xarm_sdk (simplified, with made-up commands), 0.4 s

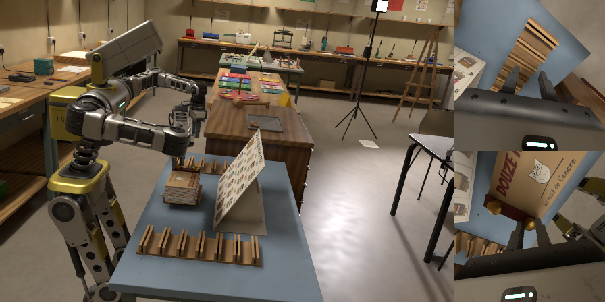R 320 76 128, 0 1 -100, -75 -66 0, 24. L 360 345 173, 0 0 -100, -36 93 0, 40. Base. Camera 507 -1380 742, 0 94 -35, 99 3 10
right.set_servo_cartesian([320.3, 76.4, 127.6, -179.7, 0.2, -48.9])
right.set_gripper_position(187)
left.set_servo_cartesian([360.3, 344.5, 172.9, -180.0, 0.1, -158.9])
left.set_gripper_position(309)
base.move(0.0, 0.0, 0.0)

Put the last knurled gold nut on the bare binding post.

right.set_servo_cartesian([321.4, 76.7, 126.5, -179.9, -0.1, -103.3])
right.set_gripper_position(0)
left.set_servo_cartesian([360.3, 344.6, 172.7, -180.0, 0.1, -158.9])
